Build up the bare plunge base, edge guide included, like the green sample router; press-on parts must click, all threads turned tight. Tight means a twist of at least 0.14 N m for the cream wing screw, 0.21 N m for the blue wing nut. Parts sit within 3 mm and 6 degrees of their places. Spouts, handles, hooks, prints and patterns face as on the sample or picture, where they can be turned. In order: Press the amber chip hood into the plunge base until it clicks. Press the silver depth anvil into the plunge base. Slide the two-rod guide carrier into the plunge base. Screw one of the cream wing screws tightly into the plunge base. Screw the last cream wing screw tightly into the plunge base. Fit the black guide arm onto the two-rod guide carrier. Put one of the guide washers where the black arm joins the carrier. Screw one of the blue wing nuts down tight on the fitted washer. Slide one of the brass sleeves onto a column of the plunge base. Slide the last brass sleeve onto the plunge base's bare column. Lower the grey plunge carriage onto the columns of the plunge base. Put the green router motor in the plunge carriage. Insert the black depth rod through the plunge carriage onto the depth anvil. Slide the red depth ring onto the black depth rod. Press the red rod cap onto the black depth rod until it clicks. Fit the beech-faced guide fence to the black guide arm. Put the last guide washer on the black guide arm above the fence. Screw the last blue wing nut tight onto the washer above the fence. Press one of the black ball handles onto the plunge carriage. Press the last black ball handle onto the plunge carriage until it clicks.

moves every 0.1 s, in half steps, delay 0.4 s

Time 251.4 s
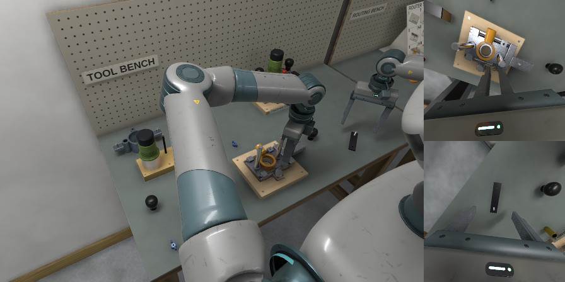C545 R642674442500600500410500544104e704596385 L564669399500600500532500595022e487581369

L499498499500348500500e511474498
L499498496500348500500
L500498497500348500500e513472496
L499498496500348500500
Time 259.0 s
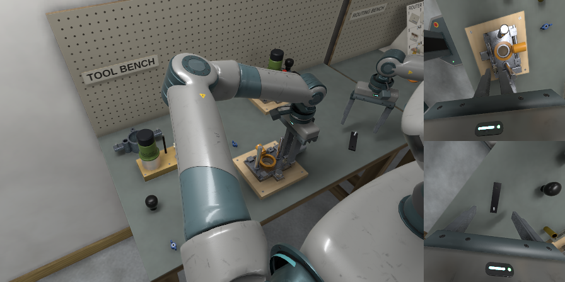C545 R642674442500600500410500544104e704596385 L564669400499600500452500588022e489577369

L499498499501352499500e520466495
L497498497501352499500
L497496497500352500500
L499496496500352500500e527464494
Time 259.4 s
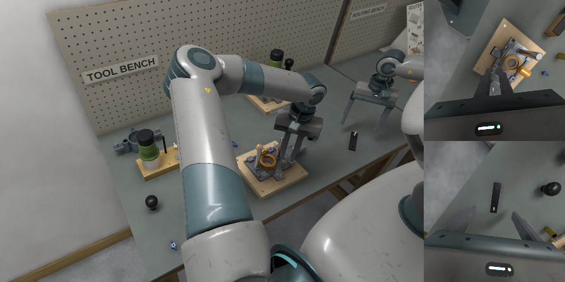C545 R642674442500600500410500544104e704596385 L564669400499600500401499513022e491570368

L500498497500352500500
L500498497503352500500
L499500499503358500500e533464491
L497504500500388500500
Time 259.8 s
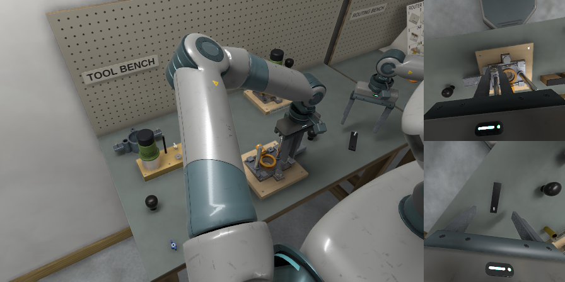C545 R642674442500600500410501544104e704596385 L564669400499600500417499444022e493566367

L497512503500426500500
L497512503500462500500
hold
hold
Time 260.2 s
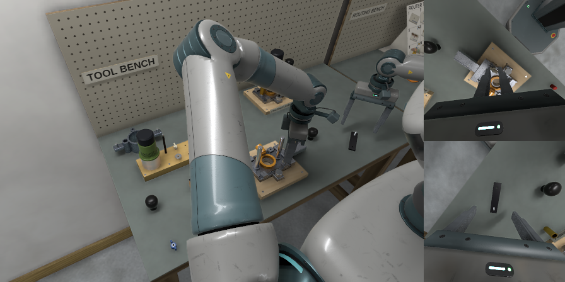C545 R642674442500600500410501544104e703596385 L564669400499600500491500400022e499558366

hold
hold
hold
hold
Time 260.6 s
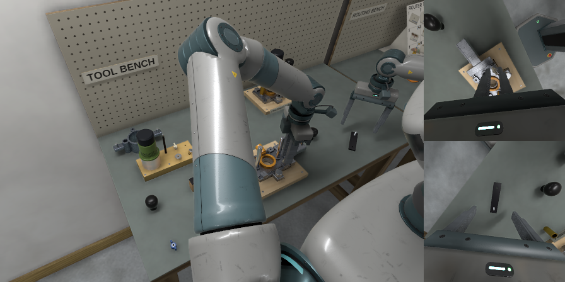C545 R642674442500600500410500544104e703596385 L564671400499600500508500400022e500558366

L497498497500508500479
L497498497500524500500
L500498497499566499500e487522507
L500498497499606499500
L500498497499638499500
L500498497499650499500e470548512
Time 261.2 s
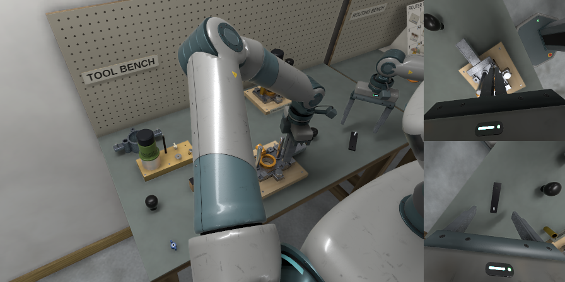C545 R642674442500600500410500544104e703596385 L564671400499600500506500400004e500558366

L500498497499654499500
L500498497499656499500e476546509
L500498497499656499500
L500498497497656500500e481540506
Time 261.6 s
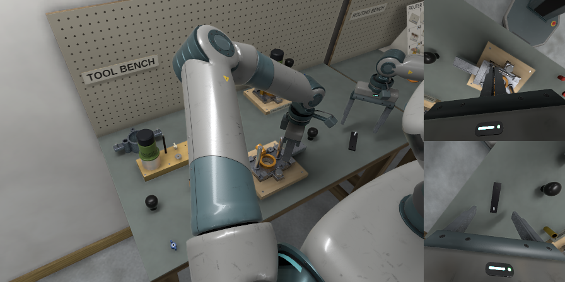C545 R642674442500600500410500544104e703596385 L564671400499600500441499419004e496564367

L499498496497654500500
L499498496497652500500
L499498496497650500500e493536507
L499498496497648500500
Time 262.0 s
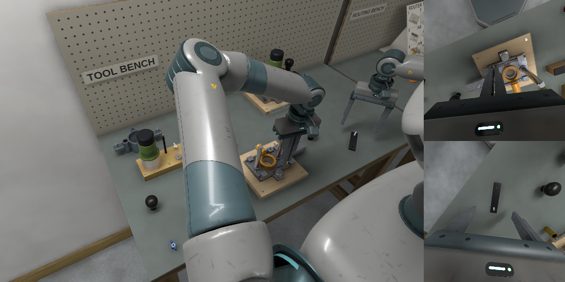C545 R642674442500600500410500544104e704596385 L564671400499600501400499494004e492570368

L499498496499648501500
L499498496499648501500e496528504
L499498496499650501500
L500498497499650501500
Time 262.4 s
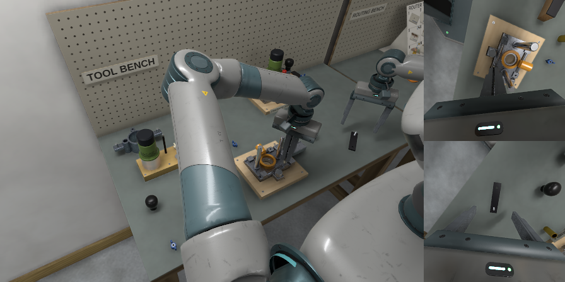C545 R642674442500600500410500544104e704596385 L564671400500600501422499563004e489574369

L500498497499650501500e501526504
L500498497500648503500
L499498496501648501500e503516503
L499498496501648501500
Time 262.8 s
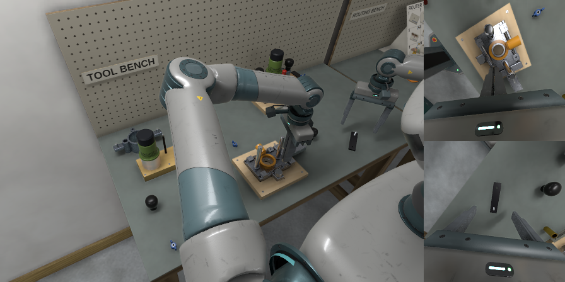C545 R642674442500600500410500544104e704596385 L564671400500600500506500600004e487580369

L499498496500650500500
L500498497501650501500e501514501
L500498497501650501500
L500498497500648500500
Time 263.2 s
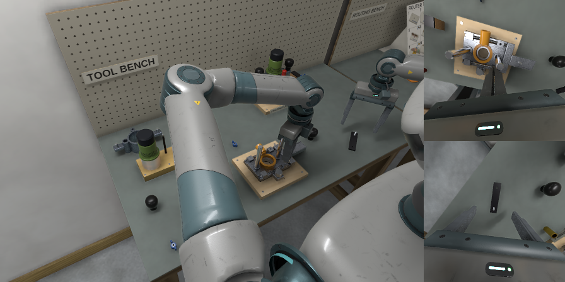C545 R642674442500600500410500544104e704596385 L564671400500600499571500571004e487583370

L499498499500648500500e501512501
L499498499501648499500
L499498499501638499500
L500498497500598500500
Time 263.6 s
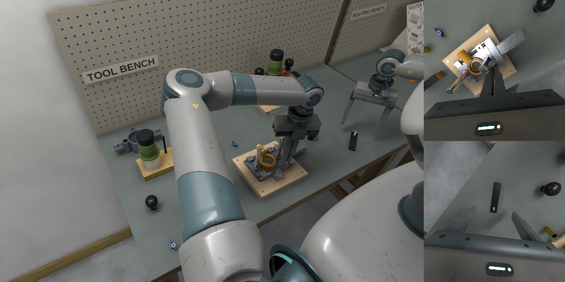C545 R642674442500600500410500544104e704596385 L564671400500600499600500494004e486585370

L500498497500554500500
hold
hold
hold
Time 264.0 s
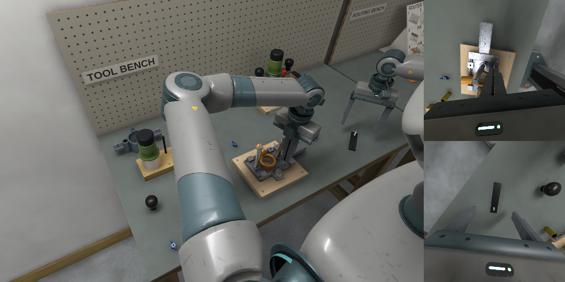C545 R642674442500600500410500544104e704596385 L564671400499600500560500420004e486588370

L500498497501500499518
L500498497501492499500
L500496497500482500500
L502490496499458499500e503492500
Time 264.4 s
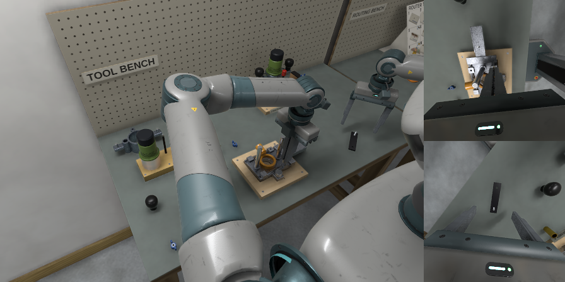C545 R642674442500600500410500544104e704596385 L564671400499600500553500415004e486588370

L503484494500432497500e501482499
L502484493500400497500
L500490494501378499500
L499494496500362500500e506488500
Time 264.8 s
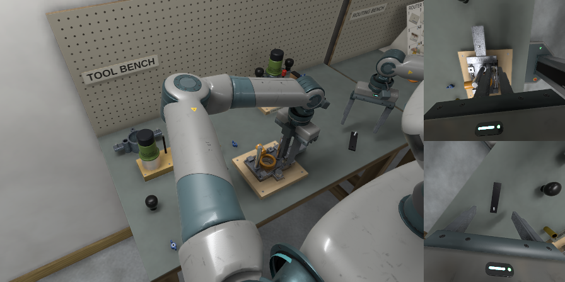C545 R642674442500600500410500544104e704596385 L564671400499600500561500420022e486588370

L500496497500356500500
L500498497500354500500e508484500
L500498497500354500500
L500498497500354500500e507482499
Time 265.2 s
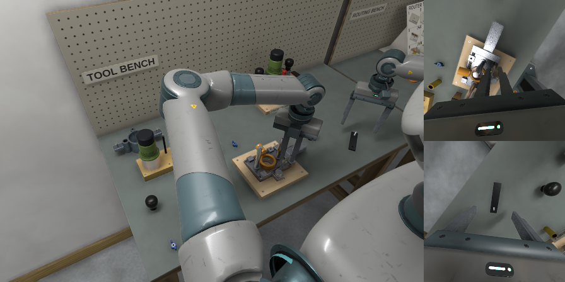C545 R642674442500600500410500544104e704596385 L564669400501600500596500470022e486585370

L497498497499354499500
L499498499499354499500e507482499
L499498499499352499500
L500498497499352501500
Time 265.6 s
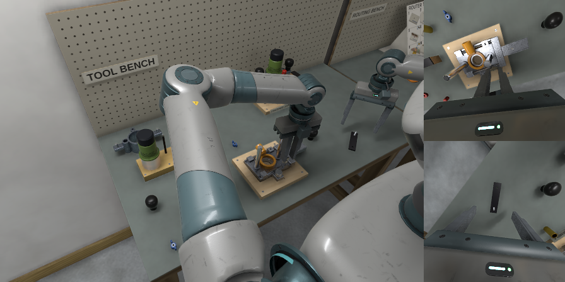C545 R642674442500600500410500544104e704596385 L564669400500600500587500550022e486582370

L500498497499354501500e516476499
L500498497499354501500
L497498497500360500500
L497506500500390500500
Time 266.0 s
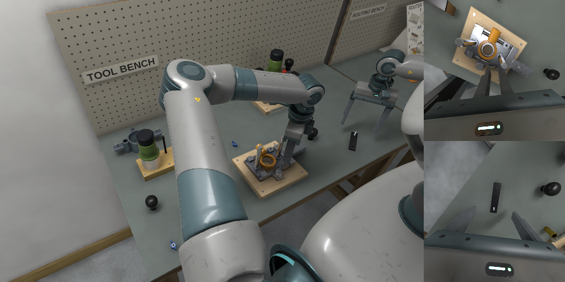C545 R642674442500600500410500544104e704596385 L564669400501600500522500598022e487579369

L496512501500426500500
L497512503500460500500
hold
hold
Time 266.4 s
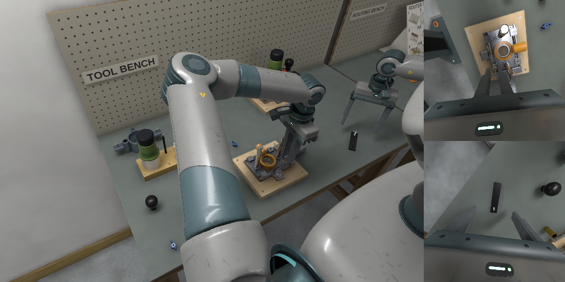C545 R642674442500600500410500544104e704596385 L564669400500600500447500585022e489575369

hold
L499498496
hold
L499498496500506500478
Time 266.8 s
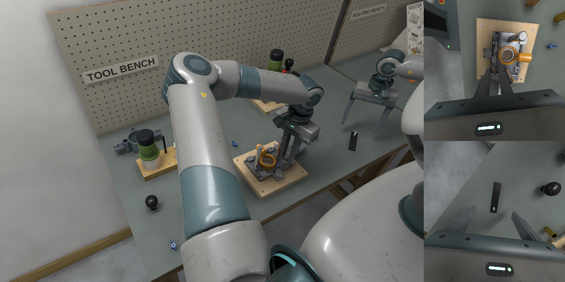C545 R642674442500600500410500544104e704596385 L564671400500600500433500575022e489576369

L500498497500516500500e507500502
L500498497500544500500
L502498496500582500500
L500498494501616499500e494522503
L500498494501636499500
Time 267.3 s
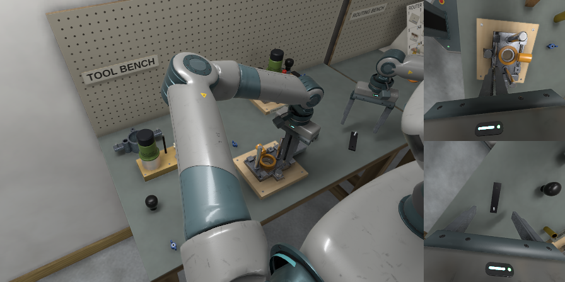C545 R642674442500600500410500544104e704596385 L564671400500600500436500576004e489576369

L500498494501644499500
L499498493501648499500e494522503
L499498493501648499500
L497498494501648499500
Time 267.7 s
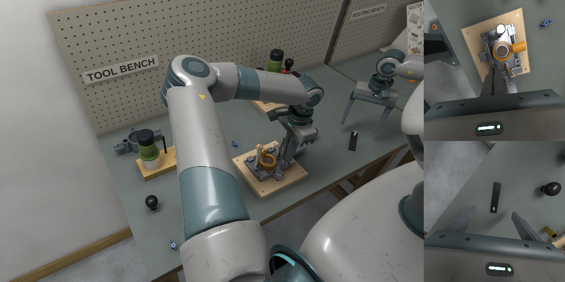C545 R642674442500600500410501544104e704596385 L564671400500600500485500599004e488578369

L497498494500648500500
L496498496500648500500e496520501
L496498496500648500500
L496498496501648499500
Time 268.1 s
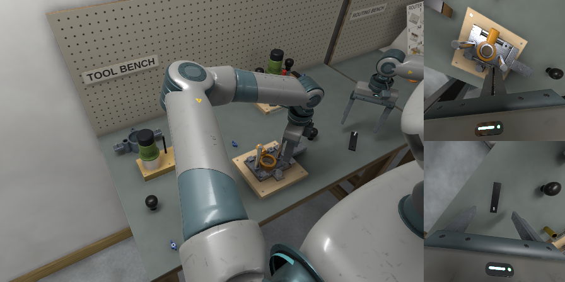C545 R642674442500600500410500544104e704596385 L564671400500600500554500584004e487581370

L496498496501646499500e496518501
L493498495501646499500
L494498497501646499500
L493498498501648499500e499514501
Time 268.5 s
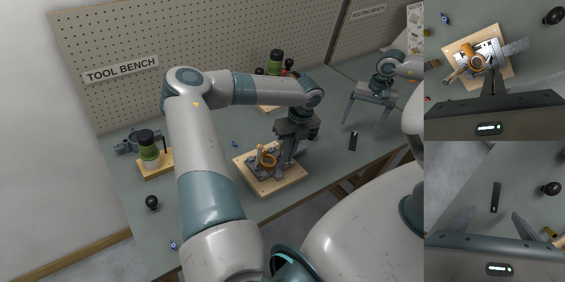C545 R642674442500600500410500544104e704596385 L564671400500600500600500506004e486585370

L493498498503624500500
L494498497501580499500
hold
hold
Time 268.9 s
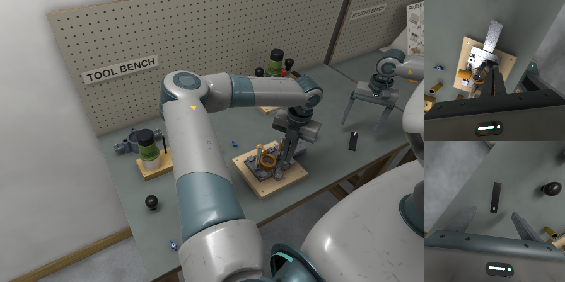C545 R642674442500600500410500544104e704596385 L564671400501600500579499438004e485587370

hold
hold
L499498496500500500500
hold
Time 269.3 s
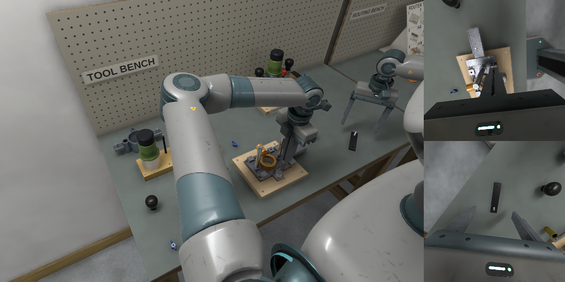C545 R642674442500600500410500544104e704595385 L564671400500600499544499410004e485588370

hold
hold
L494498497500490500518
L493496495501478499500
L496490496503454500500
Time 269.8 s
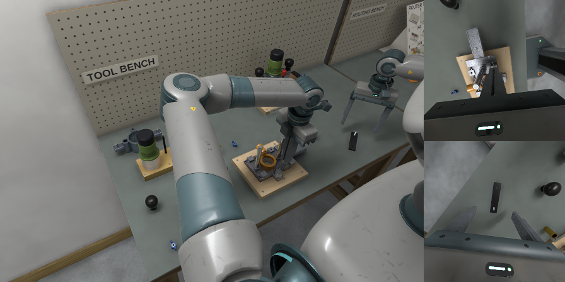C545 R642674442500600500410500544104e703595385 L564671400500600499543499410004e485588370

L500484494503430500500
L502484496501400501500e508482500
L502490496500376500500e508482500
L500494497500360500500e508484500
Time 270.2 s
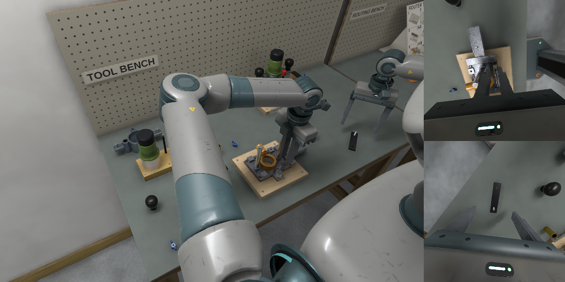C545 R642674442500600500410500544104e703595385 L563671399501600500552500415022e484588370

L500496497500352500500
L500498497501350499500e506488500
L500498497501350499500
L500498497501350499500e504484499
